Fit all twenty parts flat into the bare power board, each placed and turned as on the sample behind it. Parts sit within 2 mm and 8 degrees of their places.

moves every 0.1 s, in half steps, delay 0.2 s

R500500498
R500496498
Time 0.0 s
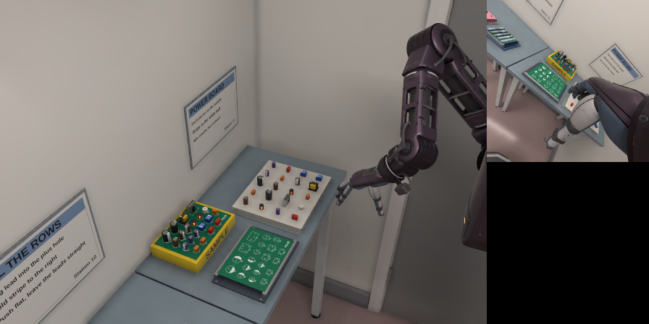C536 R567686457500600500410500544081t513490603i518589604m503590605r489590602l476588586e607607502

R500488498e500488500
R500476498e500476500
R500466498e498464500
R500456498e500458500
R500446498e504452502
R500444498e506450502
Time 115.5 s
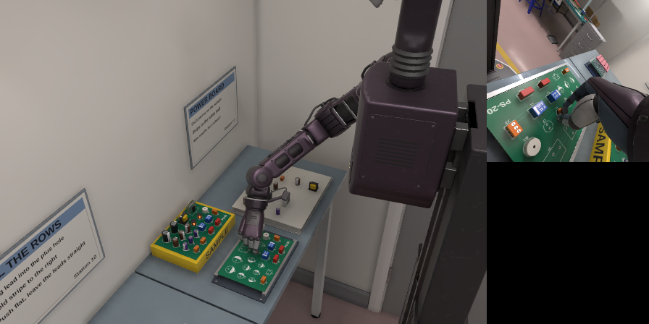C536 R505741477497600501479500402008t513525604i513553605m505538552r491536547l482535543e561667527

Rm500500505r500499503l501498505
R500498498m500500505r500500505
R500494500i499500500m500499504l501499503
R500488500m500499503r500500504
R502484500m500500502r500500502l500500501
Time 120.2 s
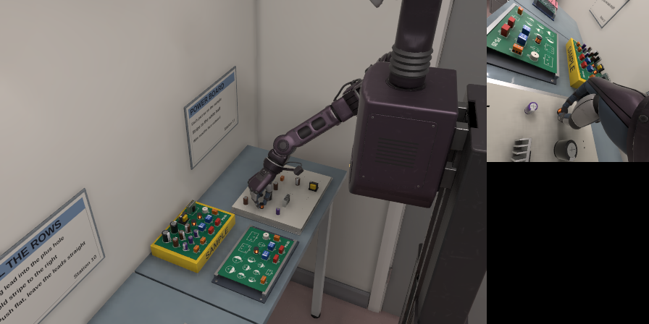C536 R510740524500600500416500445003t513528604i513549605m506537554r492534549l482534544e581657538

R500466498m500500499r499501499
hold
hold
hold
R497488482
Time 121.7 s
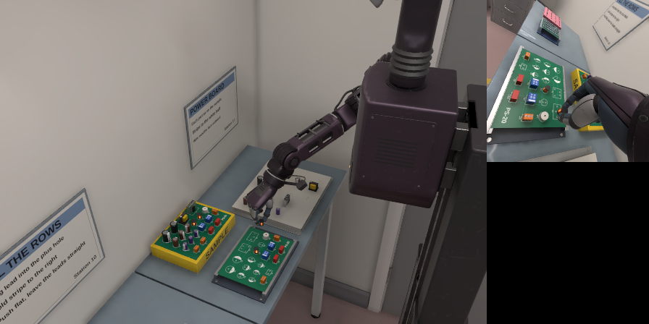C536 R509730491500600500416500445003t513528604i513549605m506537552r491536547l482535543e582663534

R499528490
R500518498
R500512498
hold
R500502498
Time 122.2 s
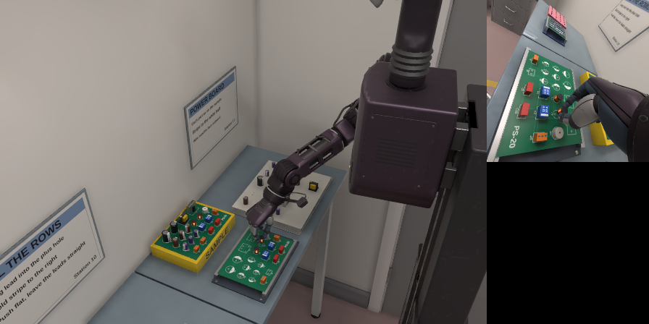C536 R509738484500600500416500445003t513528604i513549605m506537552r491536547l482535543e581669528

hold
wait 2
R496504498
R496508498
R500508498
R504504500
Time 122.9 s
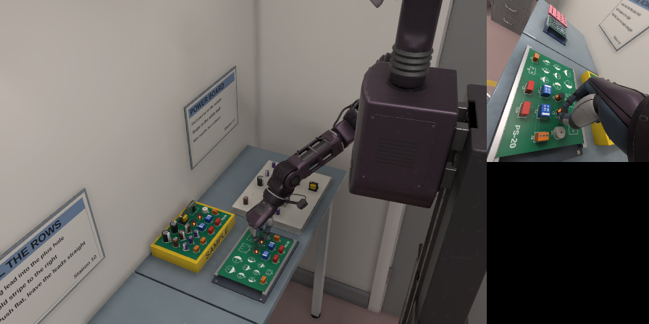C536 R508739484500600500416500445003t513528604i513549605m506537552r491536547l482535543e581669528

R502502502
R496500502
R494502498
hold
R498500496
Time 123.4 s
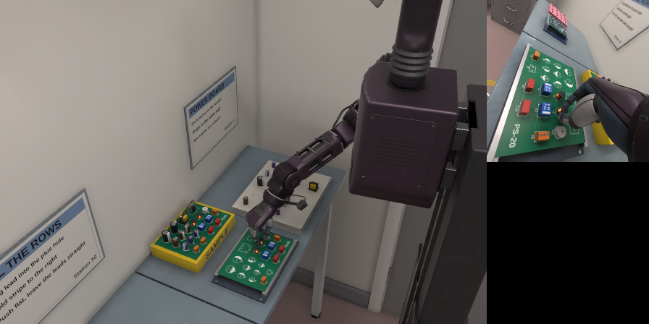C536 R508740485500600500416500445003t513528604i513549605m506537552r491536547l482535543e580669528

R500500496498500500500
R502500498
R502500500
R500500500
R498500498
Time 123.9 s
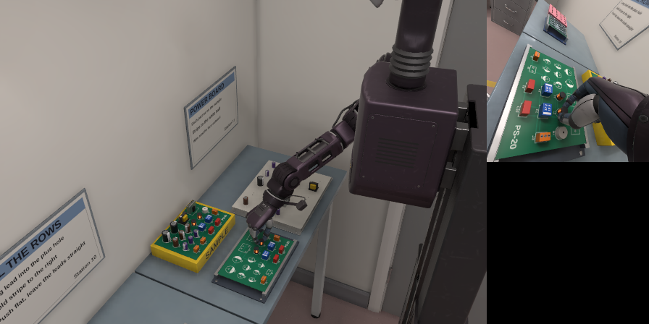C536 R508740484500600499416500445003t513528604i513549605m506537552r491536547l482535543e580670528

hold
hold
hold
R498504498502500498500
R498506498
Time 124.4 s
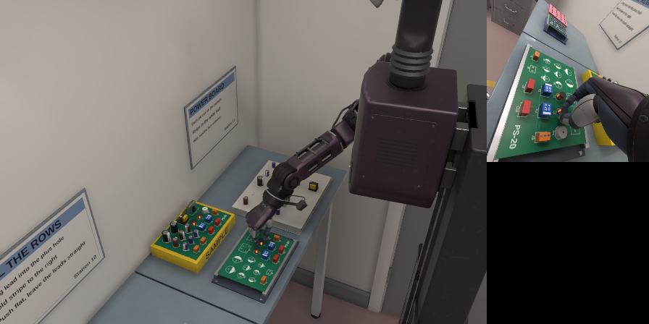C536 R508740485500600499416500445003t513528604i513549605m506537552r491536547l482535543e580669528

hold
hold
hold
Rt501506498i501495498
Rt500499500i500499500
Rt500498500i500502500
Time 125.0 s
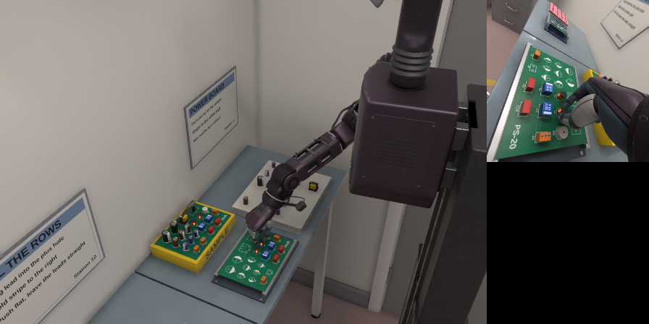C536 R508741484501600500416501445003t513528604i514549605m506537552r491536547l482535543e580670527

Rt500496500i499504500
Ri500504500
Rt500497500
Rt500499500i500503500m500499504r500500503l500499503
Rm500500505r500499503
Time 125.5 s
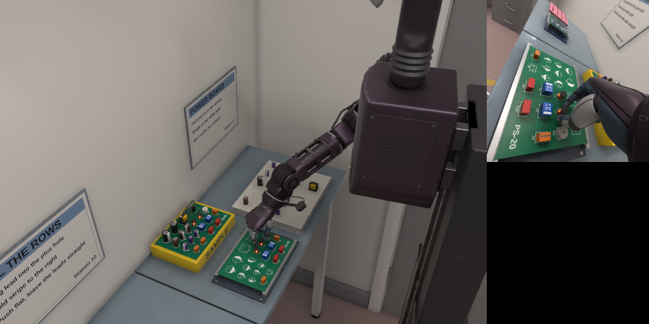C536 R508741484501600500416501445009t513524604i513553605m506537552r491536547l482535543e580670527

R500498498m500500505r500498506l501498505
R500494498m500500503r500500503l500499502
R502488500r500500503
R500482500m500500502l500500501
R502474506500504500500r500500502
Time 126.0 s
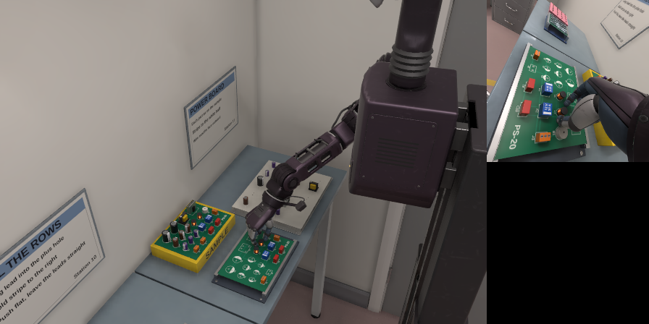C536 R508741484501600500416501445011t513523604i513556605m506537558r491534552l482533547e580670527

R505464518500514500500m500500502
R513464543500526500500l501500501
R519472569500534500500m499500502r500500501l501500501
R526484592500540500500l500500501
R531494608500542500500m500500502l500500501
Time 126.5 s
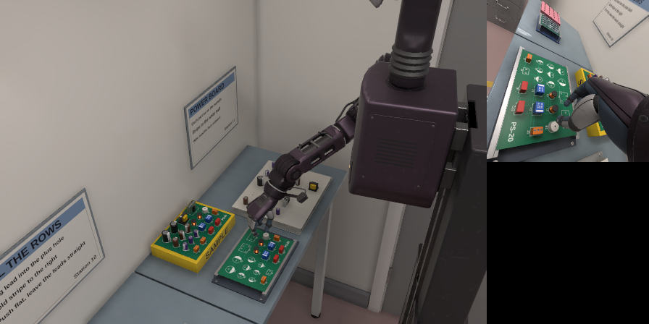C536 R509734489501600500412501453011t513523604i513556605m506537560r491535554l482533548e584667530

R534500619502542500500r500499501l500500501
R532500620502542500500m500500501
R532500620502542500500
R532500620500542500500
R534500621500542500500
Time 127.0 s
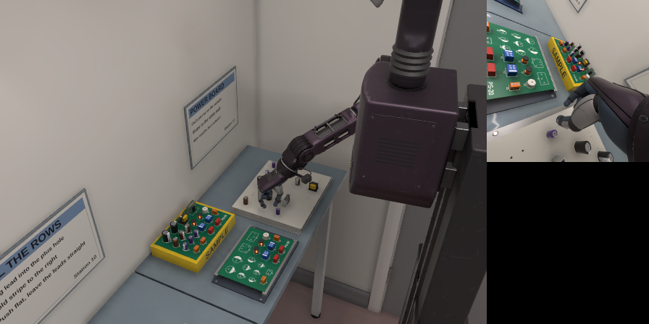C536 R518732519501600500400501490011t513523604i513556605m505537562r491534556l482533550e598655537

R532498620502542500500
R530502614502542500500
R527506604502542500500
R522516584502538500500
R516526559502532500500
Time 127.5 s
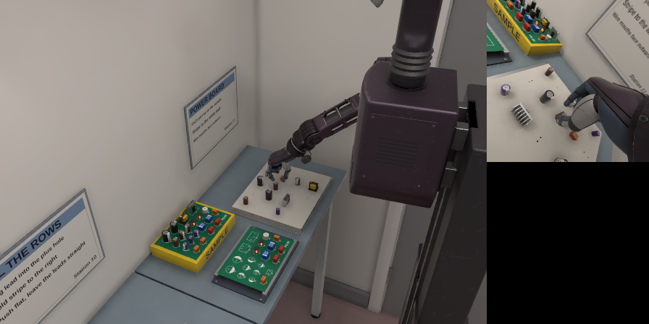C536 R525732547500600500403500523011t513523604i513556605m505537562r491534556l482533550e602650539

R510534535500522498500
R503536512500512498500
R500532502502504500500
R500524496
R498516496
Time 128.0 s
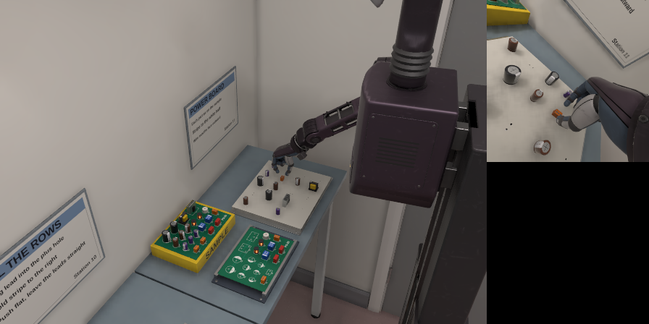C536 R528738561500600499411501545011t513523604i513556605m505537562r491534556l482533550e601655536

R498508498
R498504498
hold
R500500498
hold
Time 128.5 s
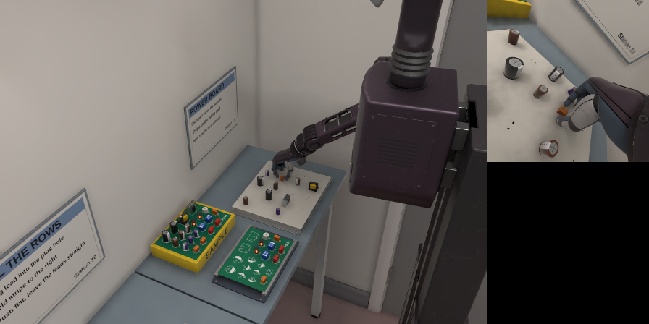C536 R528742561500600500411500546011t513523604i513556605m505537562r491534556l482533550e600658534

hold
Rt500504500i500496500
hold
Rt500504500i500496500
Rt500504500i500495500
Rt500504500i500495500
Rt500504500i500495500
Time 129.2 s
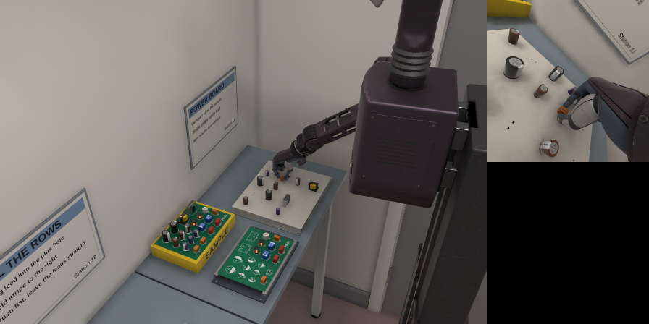C536 R529742561500600500411500546006t513526604i513552605m505537562r491534556l482533550e600658534

Rt500504500i501495500
Rt500505498i501494498
Rt501513495i502486494m500500498r500500498l501500498
Rt502521490i504479489m500500497
Rt503523490i504479489r500500497
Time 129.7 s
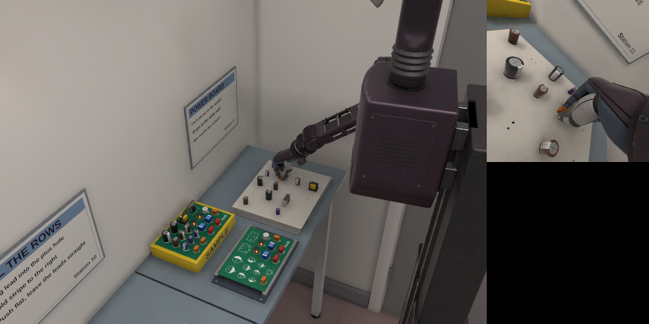C536 R529742561500600500411500546000t513529605i514548606m505537562r491534556l482533550e600658534

Ri504478489m500500497l501500498
Rr500500498
Rm500500497r500500498l500500498
Rr500500498l500500498
hold
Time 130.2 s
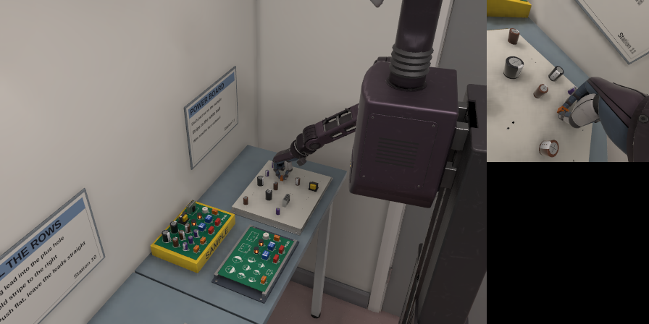C536 R528742561500600500411500546000t512531604i514547605m505537558r492533552l483533547e600658534

R500496498m500500498r500500498l500501498
R500490498
R500484498
R498478496t504522490m500500498r500501498l500501499
R498468496
R500462498
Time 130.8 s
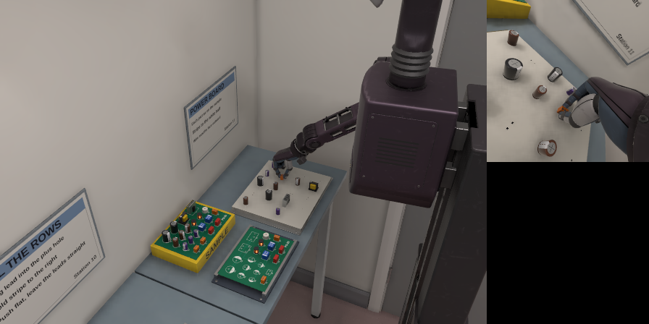C536 R529740561500600500411500546000t512531604i515547605m505537555r492533549l482534544e601657535

R500472498m500501499r500501499
hold
hold
hold
hold
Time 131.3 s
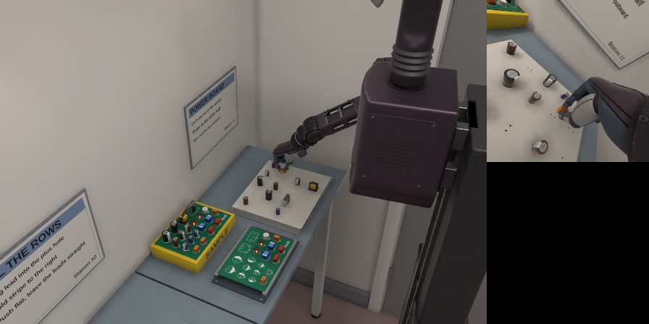C536 R529735560500600500411500546000t512531604i515547605m505538553r492535547l482535543e603653537

Re503512492
Re509526479
Re512534471
R500498498t505522491r500501499e510538467
Re506530472
hold
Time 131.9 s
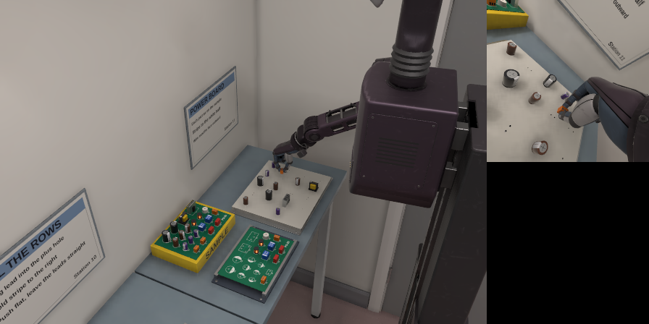C536 R528735560500600500411500546000t513531604i515547605m505538553r492535547l482535543e605657533

hold
hold
R497486490500486500500
R496472478500468500500
R493472461500452500500
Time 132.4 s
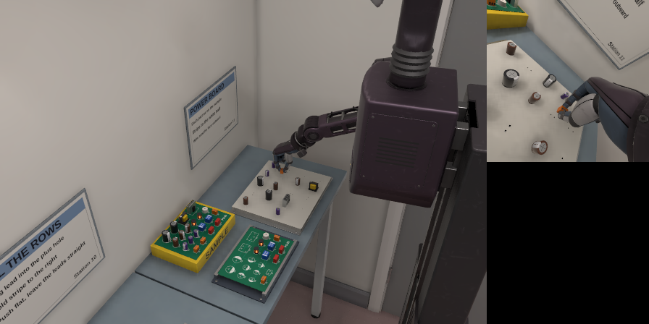C536 R528734560500600500411500545000t513531604i515547605m505538553r492536547l482535543e606661530

R492482445500442500500
R491490433500438500500
R489494425500438500500e476466528
R488498419498436500500e477488514
R488498419498436500500
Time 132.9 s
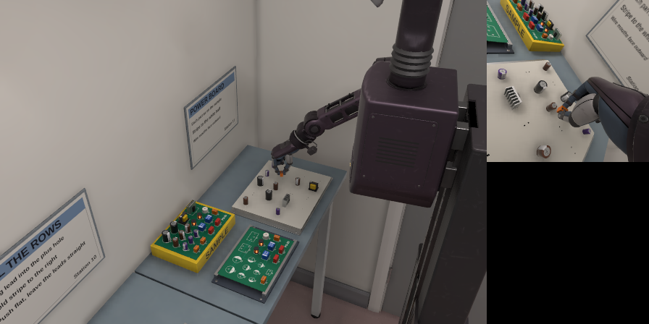C536 R526730547500600501400500497000t513531604i515547605m505538553r492536547l482535543e603647541

R488498419498436500500
R486498417500434500500
R486498419500434500500
R485498421500436500500
R487500421498436500500
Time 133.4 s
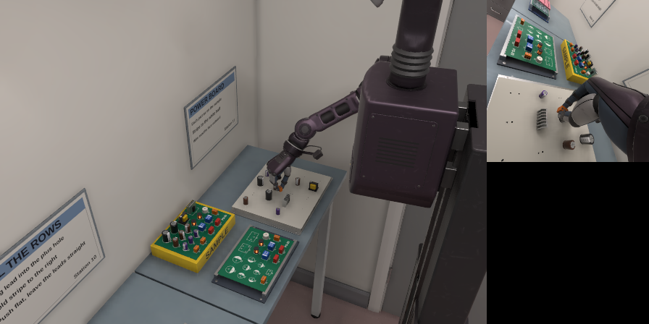C536 R524730527500600501417500444000t513531604i515547605m505538553r492536547l482535543e597650540

R487500421498436500500
R487498421500436500500
R487498421500438500500
R487500423500438500500
R487500423500438500500
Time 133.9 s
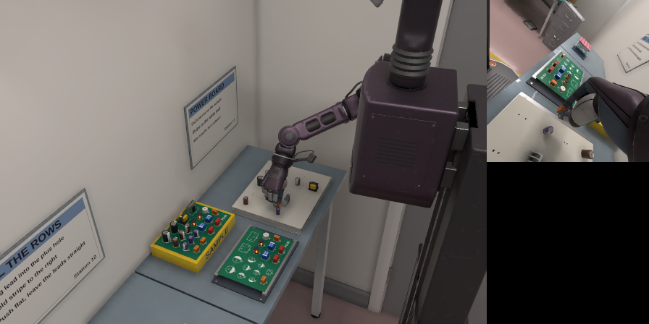C536 R521729509500600500454500411000t513531604i515547605m505538553r492536547l482535543e590657538

R487500421500436498500
R487500421500436498500t505522490
R487498421500438500500e421514481
R487498421500438500500e411498486
R487498423500438500500e403488485
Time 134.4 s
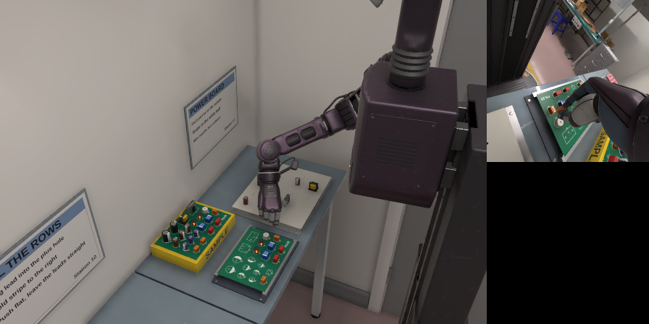C536 R518730490500600500508500400000t514531604i515547605m505538553r492536547l482535543e575665532

R487500423500438500500e397486475
R487500421500438500500e394482467
R489500421500436500500e393478454
R491504429500438498500e396476445
R492512437500438498500e402476437
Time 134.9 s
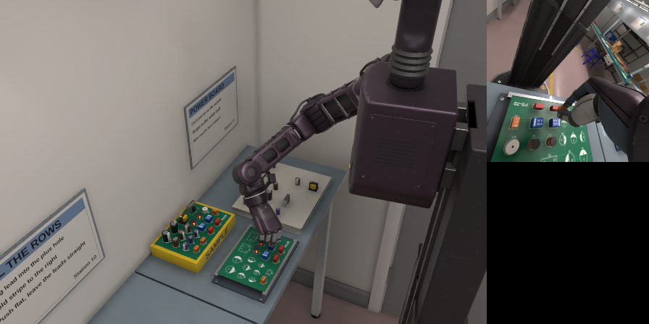C536 R515730471500600500559500419000t516531604i514547605m505538553r492536547l482535543e550663526

R495526454500448500500e424486437
R496536468500458500500e448494442
R499536482500476500500e471500458
R501528492e486502477
R502518498e495500490
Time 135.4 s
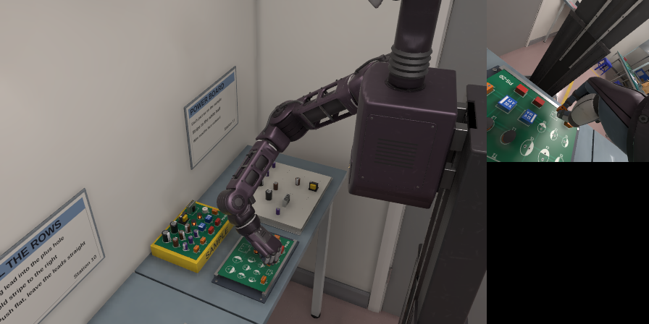C536 R513735459500600500588500453000t516531604i514547605m505538553r492536547l482535543e529659511

R500510500t501522490e494498496
R500504498e496496498
hold
hold
hold
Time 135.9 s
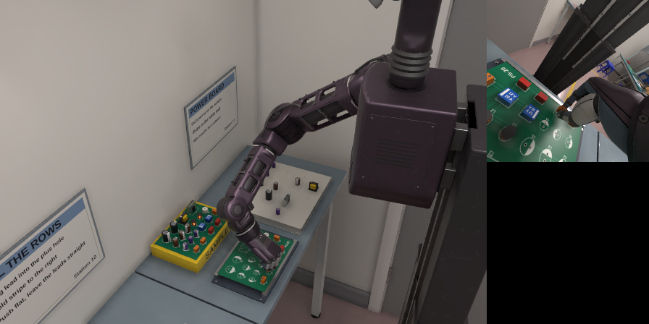C536 R513739458500600500589500454000t515531604i514547605m505538553r492536547l482535543e527659507

hold
R500500498496490498500e492496493
R498502498492482497500e485492487
R498504496494486498500
R502506496
R502504498
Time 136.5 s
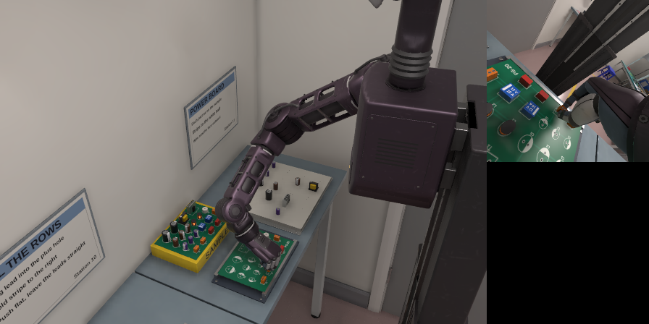C536 R513739458501600497592497461000t515531604i514547605m505538553r492536547l482535543e525658506

R498502502
R496502498
R500502494
R504502494
R506502496
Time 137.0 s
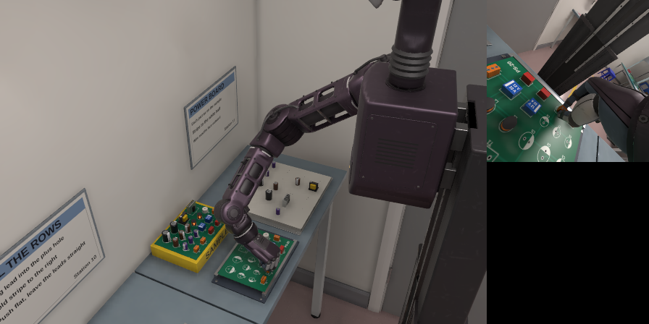C536 R513740458502600497592497462000t515531604i514547605m505538553r492536547l482535543e525658505

R504502500
R502502502
R498502502
R496504500
R498504498
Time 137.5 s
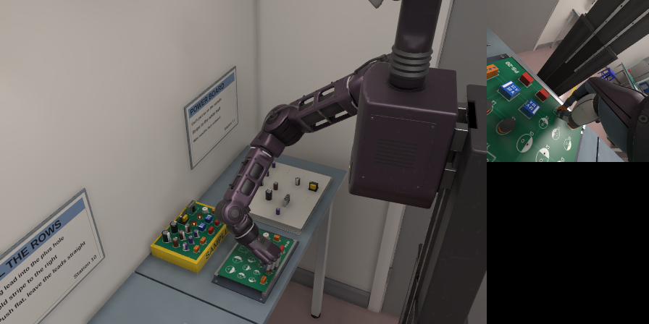C536 R513740458502600497592497462000t515531604i514547605m505538553r492536547l482535543e525658505

R502500496
hold
hold
R500500498
hold
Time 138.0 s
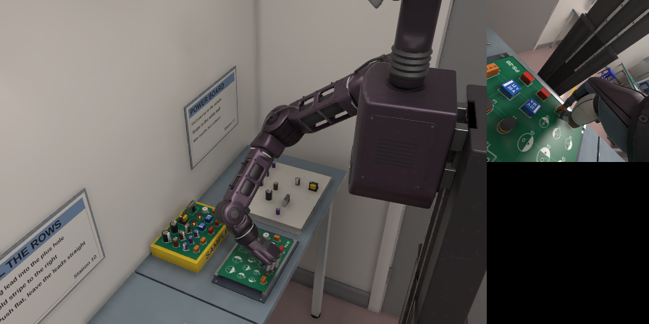C536 R513741458502600497592497462000t515531604i514547605m505538553r492536547l482535543e525658504

hold
R500502500494500500500t501521490
R500504502488500499500
hold
R500502500
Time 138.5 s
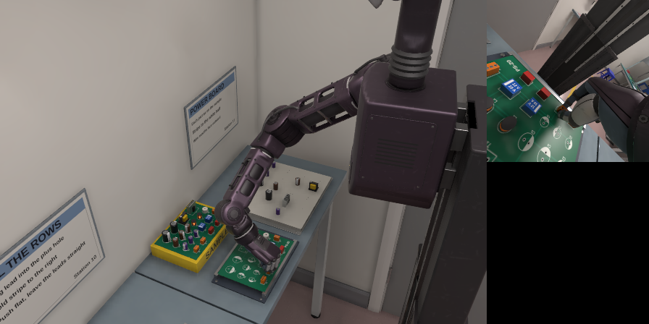C536 R513741458502600494592496462000t514531604i514547605m505538553r492536547l482535543e525659505

hold
hold
hold
Rt500511496i501488495
Rt500501500i500499500
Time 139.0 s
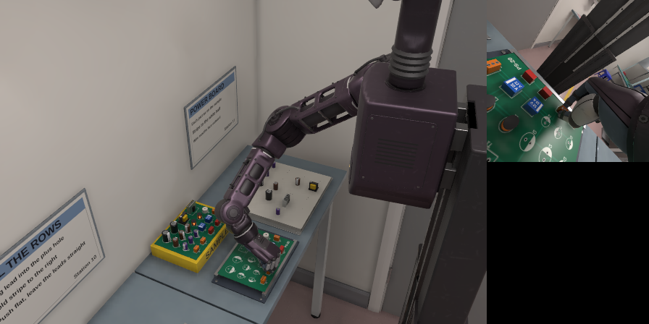C536 R513741458502600491592494462000t514531604i514547605m505538553r492536547l482535543e526659505

Rt500498500i500502500
Rt500496500i500504500
Rt500492500i500509500m500500502r500500501l500500501
Rt499492500i499509499m500501503r500498505l500499503
Rt499495500i499506500m500500504r500499504
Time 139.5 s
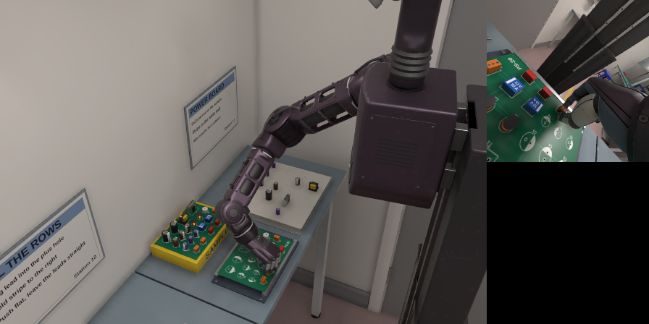C536 R513741458502600491592494462004t514528604i514550605m505538553r492536547l482535543e526659505

Ri499502500m500499506r500498504l501499504
R500498498m500498504r500499504l500500503
R500494498i500499500m500499503
R500486498m500500503r500501503e494488506
R500480498m500500502r500501502l501499502e489480509
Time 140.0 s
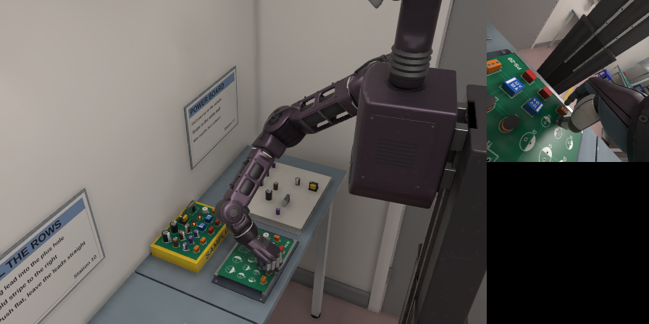C536 R513741458502600491592494462013t513521604i513558605m505537560r492533553l482534548e526659505

R502472504500508500500m500500502r500500501e494476524
R505464518500522500500l500500501
R509462541502538500500l500500501
R514472565504552500500
R516484587504562498500
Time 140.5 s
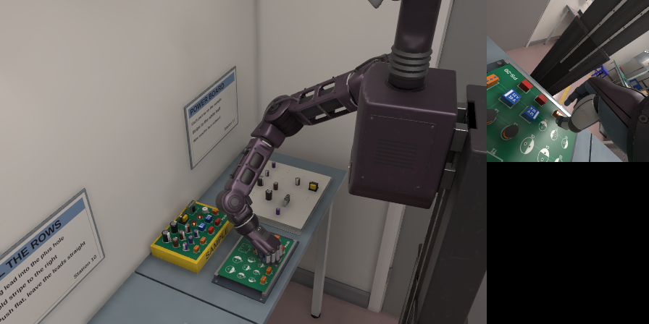C536 R513735461501600491588495453013t513521604i513558605m505536562r492534555l482533550e526655511

R517494599504564498500e580476588
R520498610504564498500e587472582
R518498610504564498500e589472570
R518500612504566498500e594474561
R518500612504564498500e587476548
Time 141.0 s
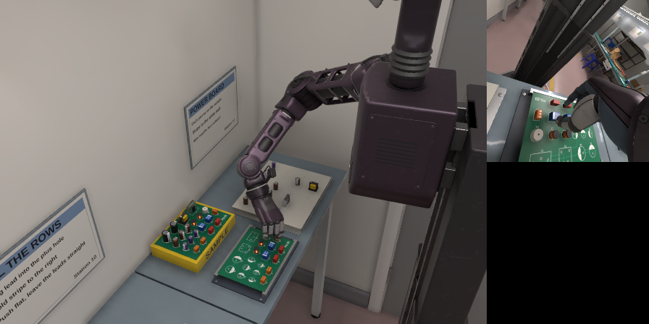C536 R517732485499600495552497415013t513521604i513557605m505536562r492534555l482533551e543648533

R519502608504564498500e582478538
R517506597504562498500e570484527
R515514579502558496500e555492516
R508522555502548496500
R504528530502534498500
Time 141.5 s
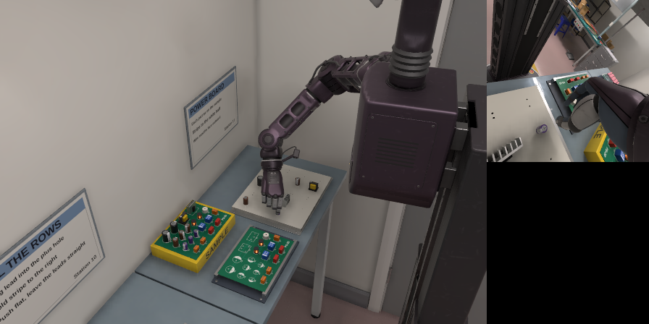C536 R521733512499600499499499400013t513521604i513557605m505536562r492534555l482533551e563643544

R501532510
R502528500
R500520496
R498512498
R500506498
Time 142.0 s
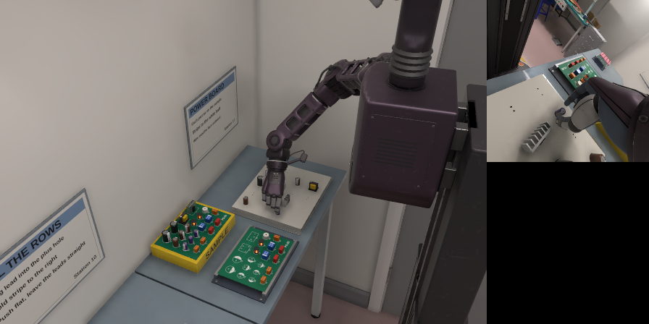C536 R522740518500600500479500402013t513521604i513557605m505536562r492534555l482533551e567646543

R500502498
hold
hold
R500500498
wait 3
Rt500504500i500495500
hold
Ri500495500
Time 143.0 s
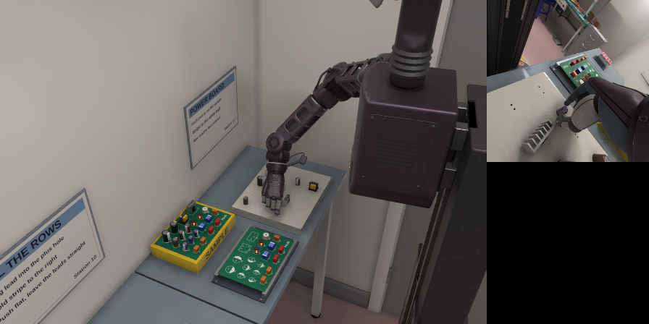C536 R522741518500600500479500402013t513521604i513557605m505536562r492534555l482533551e567647543

Rt499503501i500494500
Rt500503500i501494500
Rt500504500i501494500
Ri500497500
Rt500505499i500494498l500500499
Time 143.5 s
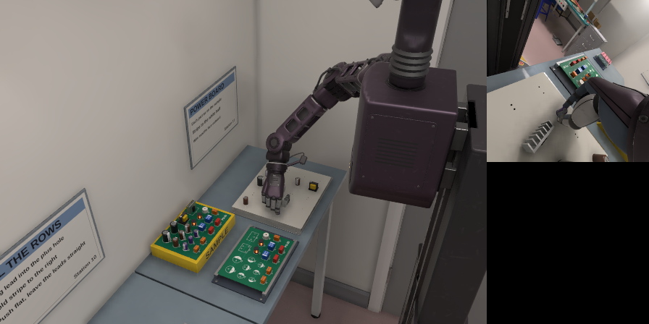C536 R522741518500600500479500402005t513526605i513550606m505536562r492534555l482533551e567647543

Rt501509497i502490496m500500498r500500498l500500498
Rt501513496i502487495m500500497
Rr500500497l501500498
Ri502487495m500500497l501500498
Rm500500497r500500498
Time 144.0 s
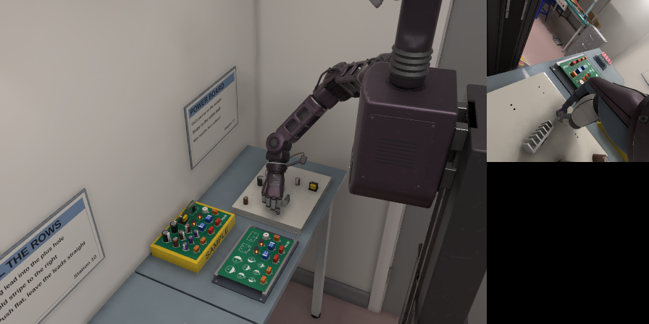C536 R522741518500600500479500402002t513527604i514548606m505537561r492534554l482533549e567647543

Rr500500498l500500498
hold
R500498498m500500497r500500498l500500498
R500494498
R500490498r500500498l500501498
R500484498m500500498
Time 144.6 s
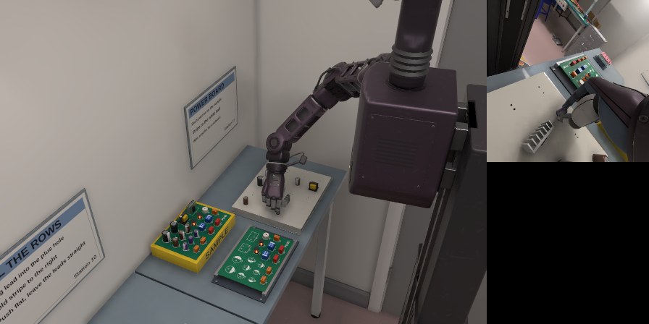C536 R522741518500600500479500402002t512527604i513548606m505537557r492533550l482533546e567647543

R500478498
R500464498t502513496m500501498r499501499l500501499
R500454496
R497456486
R490464469
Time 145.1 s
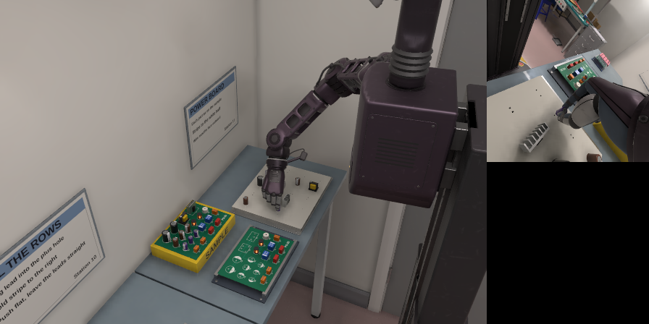C536 R522736518500600500480500402002t512527604i513548606m505537553r492533548l482534544e569644545

R482476443r500501499e482486503
R475484420
R469492402
R467496391
R466498385e430510475
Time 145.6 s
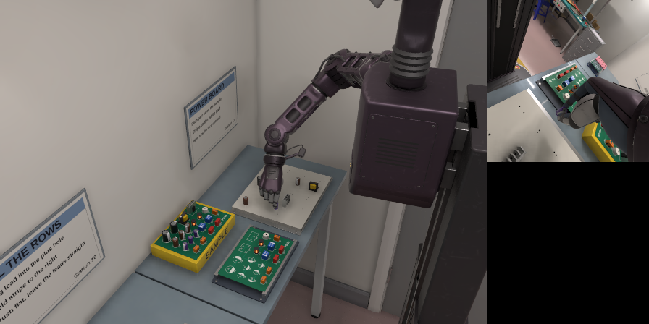C536 R518728505500600500479500402003t513527604i513548606m505538553r491535547l482535543e564640546

R466500383
R466500383
R468500386
R469504394
R472512406e435522447
